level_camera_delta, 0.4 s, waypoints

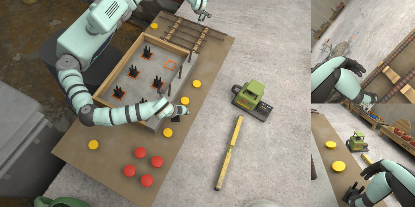R 101 937 461, -10 94 34, 99 11 1, 53, tips 13 6 105, 18 72 105, 3 72 105. L 273 959 1074, -5 99 -9, -48 -11 -87, 52, tips 12 -7 104, 18 -72 105, 3 -71 106. Base. Camera 1217, 0 88 47, 100 0 0

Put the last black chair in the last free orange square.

R499533499500500499486t500507500i500492500m501492500 L500500500500500500501t500500500i500500500m500500500 B500500500
